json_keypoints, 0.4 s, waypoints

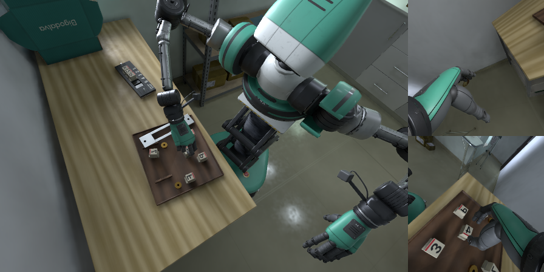R 455 -95 83, 0 0 -100, 21 98 0, 38, tips 15 20 124, 24 73 125, 7 73 125, -10 41 65, -21 39 59. L 383 416 175, 0 -1 -100, -100 1 0, 96, tips 15 12 123, 21 -106 124, 4 -106 125, -13 -107 122, -28 -104 102. Base. Camera 697 163 786, -40 -30 -86, -72 69 9
{"right": {"points": [454.8, -95.7, 202.6, 448.5, -123.6, 82.5, 460.7, -66.8, 82.7], "thumb": [15.1, 19.9, 124.3], "index": [23.7, 72.8, 125.3], "middle": [6.8, 73.1, 125.2], "ring": [-9.7, 40.7, 65.4], "little": [-21.0, 39.4, 59.4]}, "left": {"points": [383.3, 416.8, 295.4, 325.3, 416.6, 175.4, 441.3, 415.6, 175.4], "thumb": [15.1, 12.0, 123.1], "index": [21.1, -105.7, 124.2], "middle": [4.0, -106.2, 125.3], "ring": [-12.5, -106.9, 121.5], "little": [-28.1, -104.4, 102.2]}, "base": [0.0, 0.0, 0.000]}

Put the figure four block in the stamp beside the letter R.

{"right": {"points": [455.7, -95.7, 175.7, 449.3, -123.2, 55.6, 461.7, -66.6, 55.9], "thumb": [15.2, 19.8, 124.3], "index": [23.7, 72.0, 125.3], "ring": [-9.7, 40.8, 65.5], "little": [-21.1, 39.5, 59.2]}, "left": {"points": [383.2, 416.9, 295.5, 325.2, 416.6, 175.4, 441.2, 415.7, 175.5]}}
